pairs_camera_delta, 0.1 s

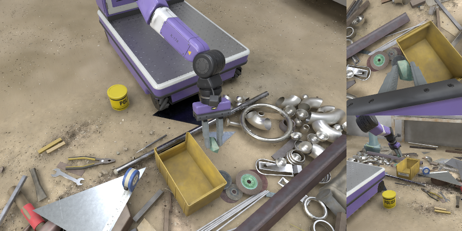R 134 90 769, 11 93 36, -98 17 -14, 32. Camera 841, 0 -63 -78

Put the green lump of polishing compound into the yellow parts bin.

position x=-50 y=-10 z=-12 rotation rx=+4.3 ry=+3.3 rz=+5.4 grip=-13
